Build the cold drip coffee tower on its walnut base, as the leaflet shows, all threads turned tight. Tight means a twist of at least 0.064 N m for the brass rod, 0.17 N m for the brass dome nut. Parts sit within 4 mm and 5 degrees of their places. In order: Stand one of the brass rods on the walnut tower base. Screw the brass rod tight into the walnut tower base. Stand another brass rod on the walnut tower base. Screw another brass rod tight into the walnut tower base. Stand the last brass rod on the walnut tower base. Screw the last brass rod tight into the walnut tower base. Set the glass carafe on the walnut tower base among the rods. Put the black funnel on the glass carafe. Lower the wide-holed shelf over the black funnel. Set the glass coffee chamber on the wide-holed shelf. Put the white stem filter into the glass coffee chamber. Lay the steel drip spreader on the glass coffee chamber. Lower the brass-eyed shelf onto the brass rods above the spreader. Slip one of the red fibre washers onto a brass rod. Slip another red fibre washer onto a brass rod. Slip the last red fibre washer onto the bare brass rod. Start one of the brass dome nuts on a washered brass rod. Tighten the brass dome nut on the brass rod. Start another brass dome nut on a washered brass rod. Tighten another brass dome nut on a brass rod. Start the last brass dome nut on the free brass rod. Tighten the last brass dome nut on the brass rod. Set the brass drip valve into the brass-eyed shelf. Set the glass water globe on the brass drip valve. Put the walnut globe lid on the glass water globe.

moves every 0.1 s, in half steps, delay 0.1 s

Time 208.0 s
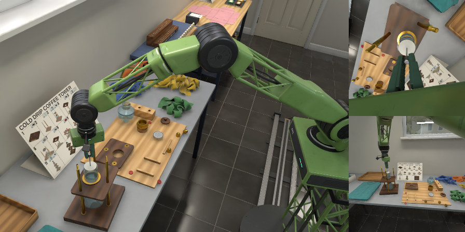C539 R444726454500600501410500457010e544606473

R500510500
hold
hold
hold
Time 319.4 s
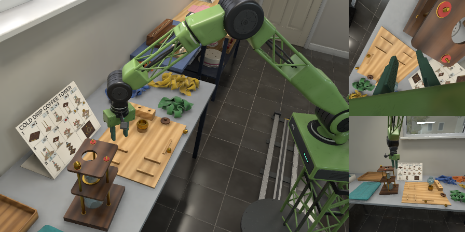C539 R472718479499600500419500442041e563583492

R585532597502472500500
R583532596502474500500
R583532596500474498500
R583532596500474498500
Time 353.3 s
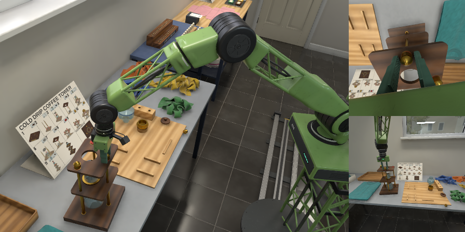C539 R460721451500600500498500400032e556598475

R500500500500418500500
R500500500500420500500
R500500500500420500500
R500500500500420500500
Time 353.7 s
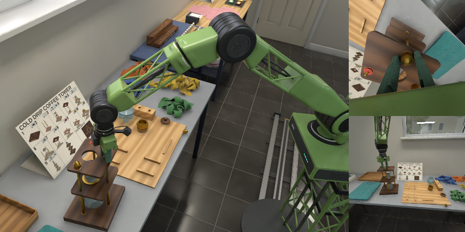C539 R460721451500600500549500413032e556598475

R500500500500420500500
R500500500500420500500
R500500500500418500500
R500500500500418500500
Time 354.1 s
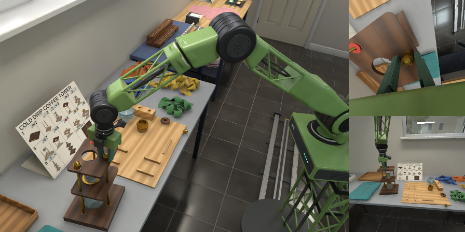C539 R460721451500600500593500464032e556598475

R500500500500420500500
R500500500500420500500
R500500500500420500500
R500500500500420500500
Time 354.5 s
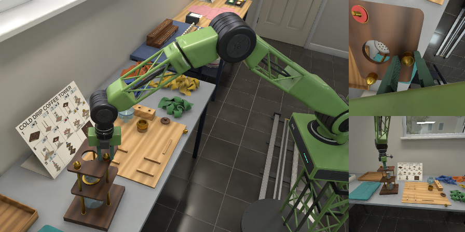C539 R460721451500600500599500516032e556598475

R500500500500420500500
R500500500500418500500
R500500500500418500500
R500500500500420500500
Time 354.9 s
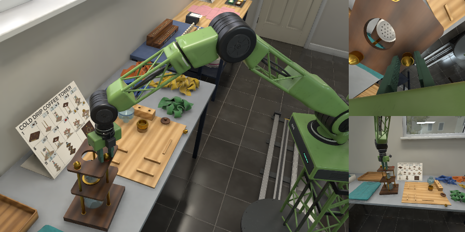C539 R460721451500600500566500575032e556598475

R500500500500444500500
hold
R500500500500496500500
R500500500500500500468
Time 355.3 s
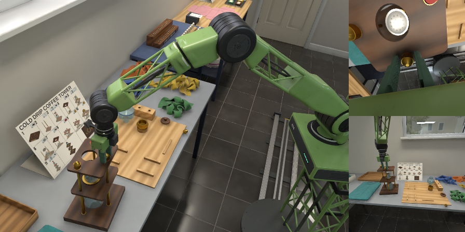C539 R460721451500600500531500595032e556598475

hold
hold
hold
hold
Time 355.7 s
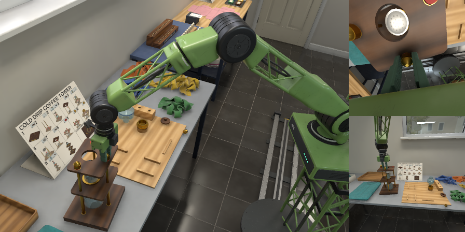C539 R460721451500600500531500595023e556598475

R500500500500524500500
R500500500500558500500
R500500498500576500500
R500500498500580500500
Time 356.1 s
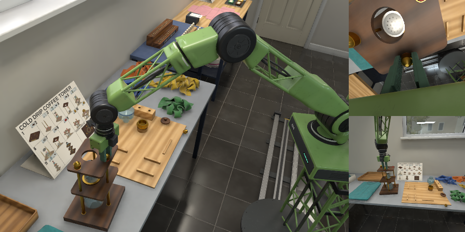C539 R460721451500600500549500587022e556598475

R500500498500580500500
R500500498500580500500
R498500498500582500500
R498500498500582500500
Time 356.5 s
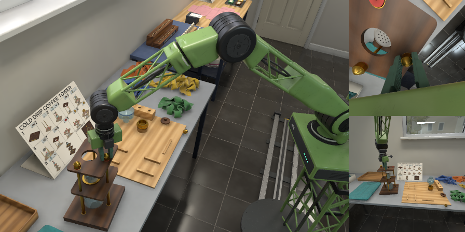C539 R461721451500600500590500544022e556598476

R498500498500580500500
R498500498500580500500
R498500498500582500500
R496500498500582500500
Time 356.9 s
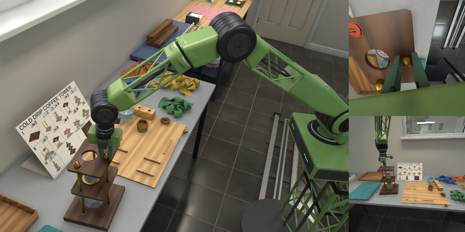C539 R461722451500600500600500492022e556597476

R496500498500580500500
R496500498500580500500
R496500498500582500500
R496500498500582500500
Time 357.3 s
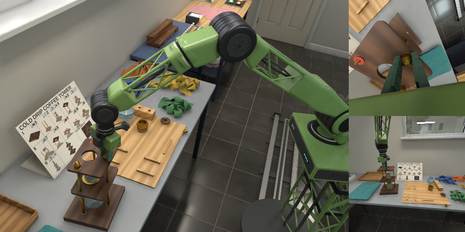C539 R461722451500600500572500430022e556597476

R496500498500580500500
R494500498500580500500
R494500500500582500500
R494500500500582500500
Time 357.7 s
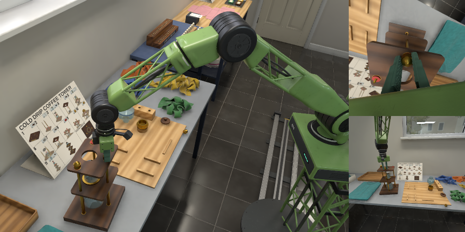C539 R461722451500600500519500402022e556597475

R494500500500580500500
R494500500500580500500
R494500500500582502500
R494500502502582502500
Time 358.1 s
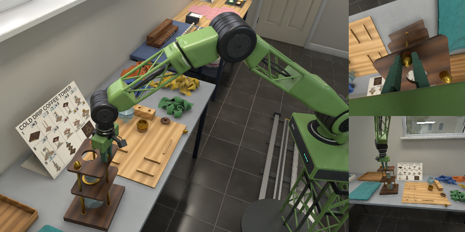C539 R461722451501600500459500409022e556598475

R496500502502580500500
R496500502500580500500
R496500502500580500500
R496500502502582500500
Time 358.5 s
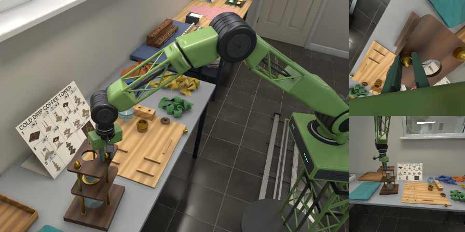C539 R461722450500600500414500449022e556597475

R496500502502582500500
R498500502500580500500
R498500504500580500500
R498500504500582500500
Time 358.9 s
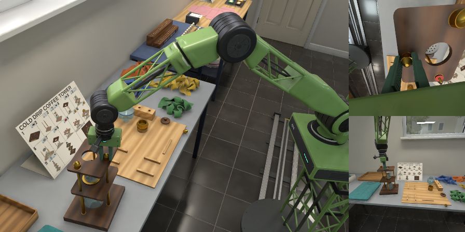C539 R461722450500600500400500507022e556597475

R498500502500582500500
R498500502500580500500
R500500502500580500500
R500500502500580500500
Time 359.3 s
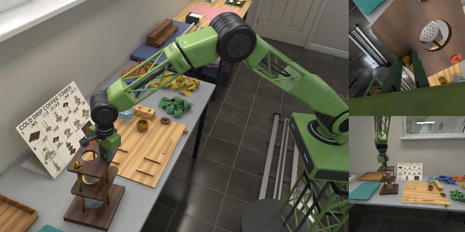C539 R461722450500600500418500557022e556598475

R500500502500558500500
hold
hold
R500500502500500500510
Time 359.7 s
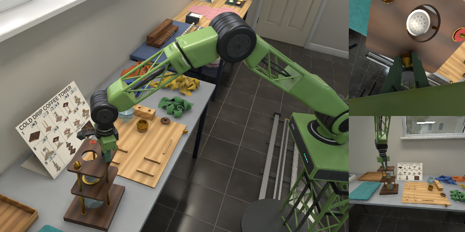C539 R460722451500600500454500589022e556597475

hold
hold
hold
hold
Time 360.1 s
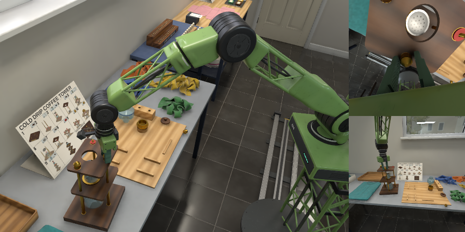C539 R460722451500600500454500589032e556597476

R500500500500476500500
R500500500500442500500
R500500500500424500500
R500500500500420500500
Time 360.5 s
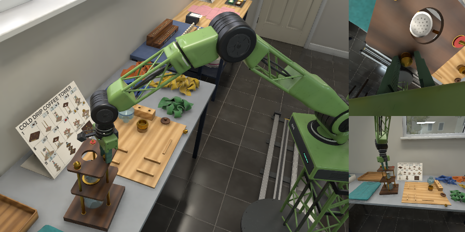C539 R460722451500600500437500578032e556597476

R500500500500420500500
R500500500500420500500
R500500500500420500500
R500500500500418500500
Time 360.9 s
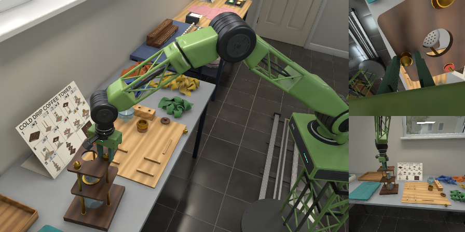C539 R460722451500600500404500528032e556598476

R500500500500418500500
R500500500500420500500
R500500500500420500500
R500500500500420500500
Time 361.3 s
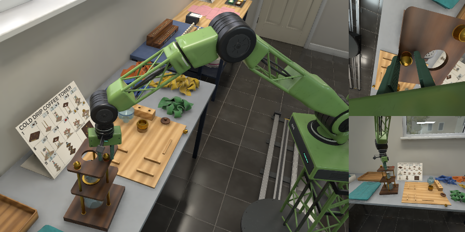C539 R460722451500600500405500468032e556598476

R500500500500420500500
R500500500500420500500
R500500498500418500500
R500500498500418500500
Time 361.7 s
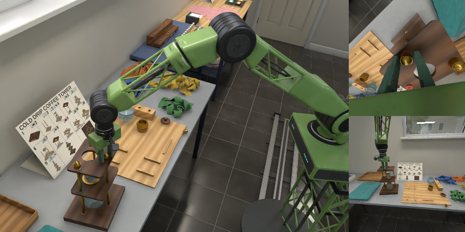C539 R460722451500600500435500424032e556598476

R500500500500420500500
R500500502500420500500
R500500500500420500500
R500500500500420500500
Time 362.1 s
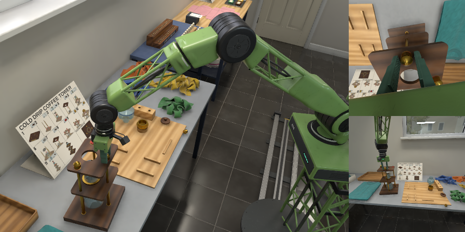C539 R460722451500600500498500400032e556598475

R500500500500420500500
R500500500500418500500
R500500500500418500500
R500500500500420500500
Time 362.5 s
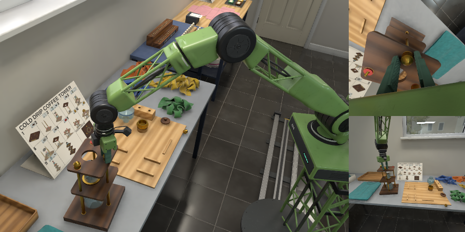C539 R460722451500600500549500413032e556598475

R500500500500420500500
R500500500500420500500
R500500500500420500500
R500500500500420500500
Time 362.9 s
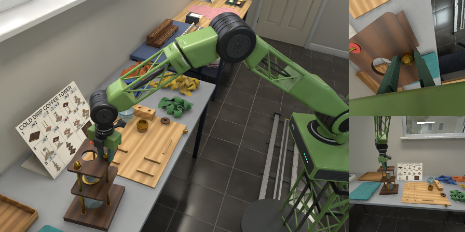C539 R460722451500600500593500464032e556598475

R500500500500418500500
R500500500500418500500
R500500500500420500500
R500500500500420500500
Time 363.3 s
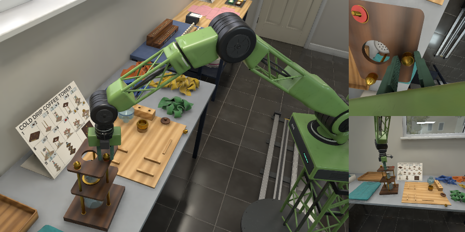C539 R460722451500600500597500524032e556598475

R500500500500420500500
R500500500500420500500
R500500500500420500500
R500500500500420500500
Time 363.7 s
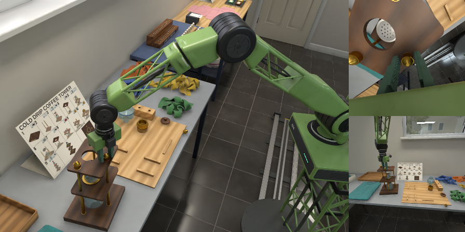C539 R460722451500600500566500575032e556598475

R500500500500442500500
hold
hold
R500500500498500500468
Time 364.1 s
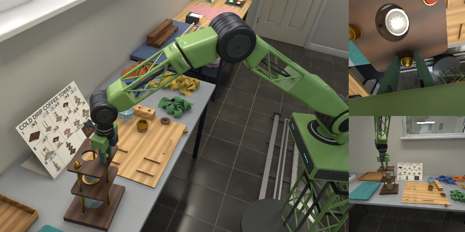C539 R460722451500600500531500595032e556598475

hold
R500500500500500500500
hold
hold
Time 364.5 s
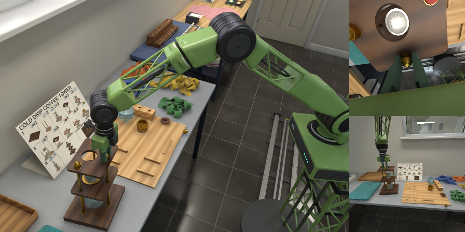C539 R460722451500600500530500595023e556598476

R500500500500524500500
R500500500500556500500
R500500500500574500500
R500500498500580500500
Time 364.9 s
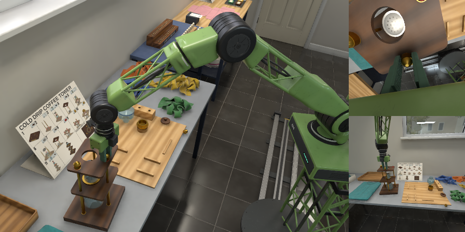C539 R460722451500600500549500587022e556598476

R500500498500580500500
R500500498500578500500
R500500498500578500500
R498500498500580500500
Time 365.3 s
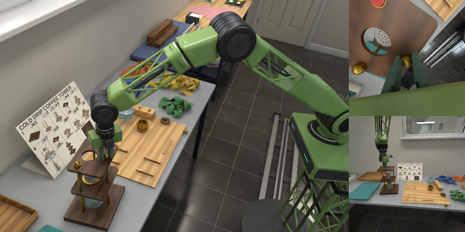C539 R461722451500600500589500545022e556597476

R498500498500580500500
R498500498500578500500
R498500498500578500500
R498500498500580500500
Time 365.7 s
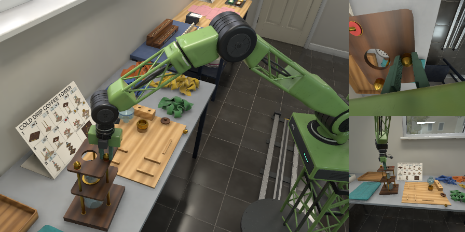C539 R461722451500600500599500487022e556597476

R496500498500580498500
R496500498500580498500
R496500498500578500500
R496500498500578502500
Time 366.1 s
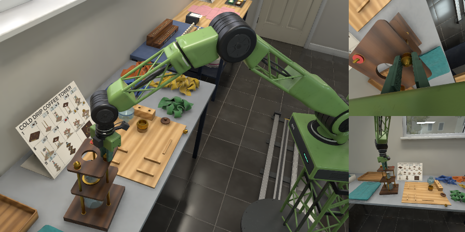C539 R461722451501600500574500433022e556598475

R496500498500580502500
R494500498500580502500
R494500498500580502500
R494500500500580502500
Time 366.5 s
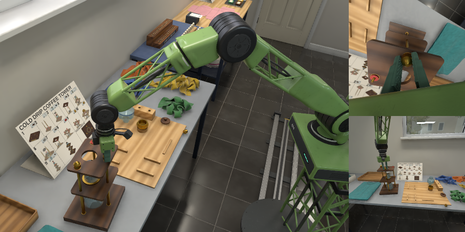C539 R461722451501600500524500403022e556598475

R494500500500580502500
R494500500500580502500
R494500500500580500500
R496500500500580500500
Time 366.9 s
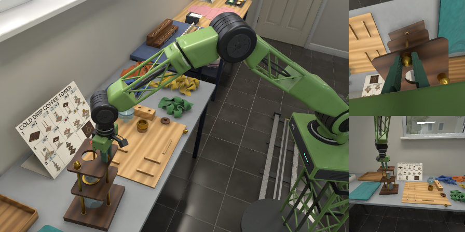C539 R461722451500600500466500406022e556598475

R496500502500582502500
R496500502500582502500
R496500502500582502500
R496500502500580500500
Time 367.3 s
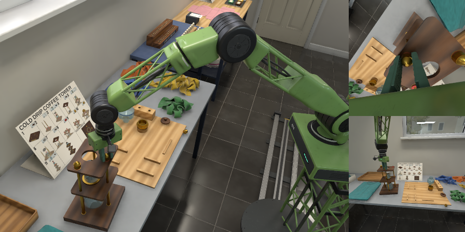C539 R461722451500600500424500436022e556598475

R496500502500558500500
R498500502500526500500
R498500500
hold
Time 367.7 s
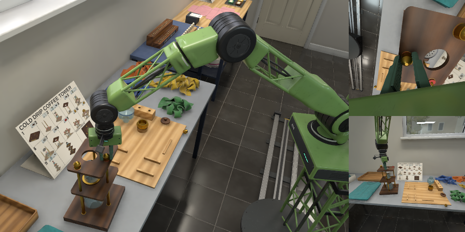C539 R461722451500600500403500478024e556598476

R500500500500500500500
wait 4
R500500500500500500512
hold
hold
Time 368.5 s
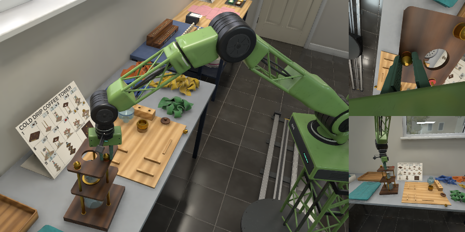C539 R461722451500600500403500478026e556598476

hold
hold
hold
R498484500500502500500
R498464500502500500500
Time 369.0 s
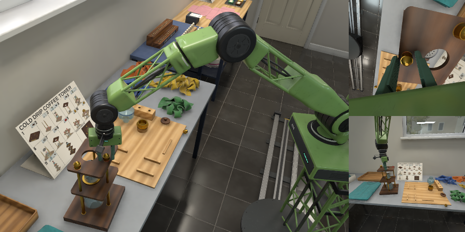C539 R461722451501600500402500478036e556598476

R506440504506494500500
R511430511510484501500
R522448526520468500500
R529478536528454498500
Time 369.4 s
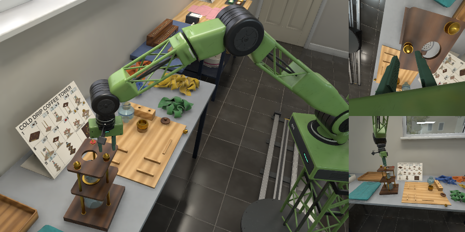C539 R462709453500600505405501470036e560592476

R533502541532446496500
R533512543535444495500
R533516543533442490500
R533518541533440488500
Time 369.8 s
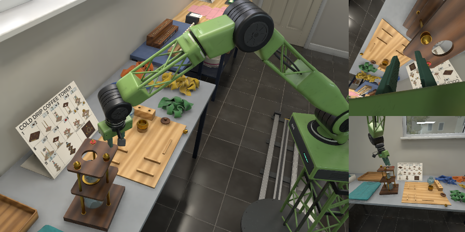C539 R469709461496596528424515437036e565586472

R535518543533440486500
R533518539531440484500
R531520538529440482500
R533518537530438480500
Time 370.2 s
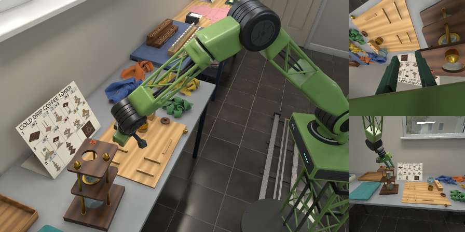C539 R476713470489588546462539416036e568583469

R533516537530438480500
R531516536530440478500
R530520534528440474500
R530520532528438474500
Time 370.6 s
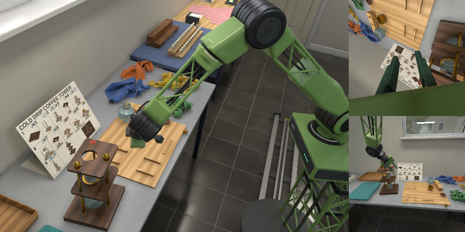C539 R483717478478579557509560420036e571581468

R532518532528438474500
R532516532526438472500
R532518532526438470500
R532518532526438470500
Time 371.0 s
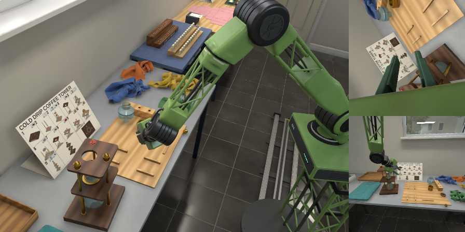C539 R490721485466573559555566449036e572578469

R532520530526438470500
R532522528526438468500
R532522526524438468500
R532522526524438468500
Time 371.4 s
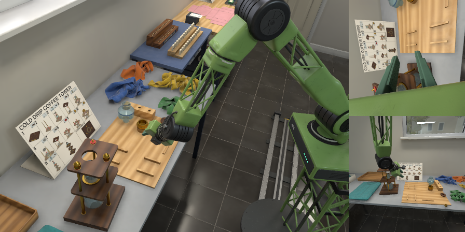C539 R497725492455571554583555496036e573576472

R532522528524438468500
R532522528522438468500
R534522527522436468500
R536524527522436468500
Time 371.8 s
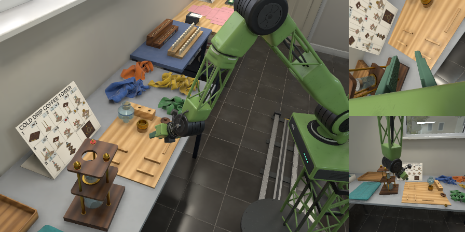C539 R504730498449574544584530545036e573574478

R534528525520436467500
R532532524518440471500
R525532518514456479500
R515530509509474487500
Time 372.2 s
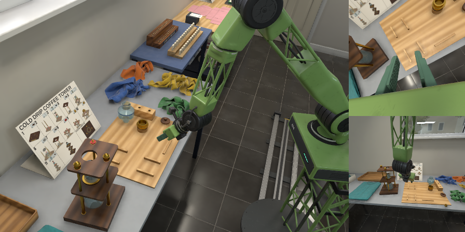C539 R512736503449580532558504581036e572573487

R506518502
hold
hold
hold
hold
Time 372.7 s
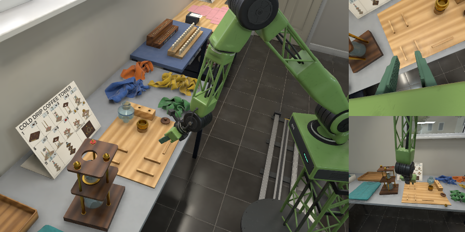C539 R513740504450581531552500586036e570575489

R500500500 B499495500
B496488500
B492479501
B490470501
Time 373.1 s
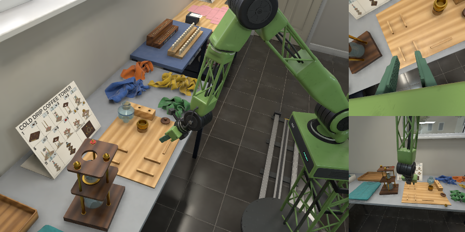C539 R514740507450581531552500585036e571575491

B487462502
B484456502
B483450503
B481445503
